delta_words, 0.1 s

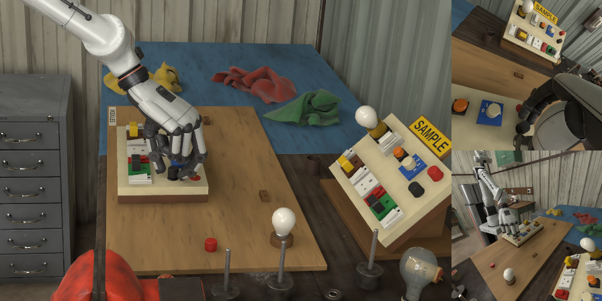R -71 678 1405, -1 100 -1, 96 1 -27, 30, tips 21 41 176, 34 92 178, 9 92 178, -14 57 93, -31 56 85. Base. Camera 755, 2 41 91, 100 -6 0

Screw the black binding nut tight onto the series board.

R right 1 up 1 near 1 ccw 8 close 1t500500500m500500500r500500500l500500500 B500500500
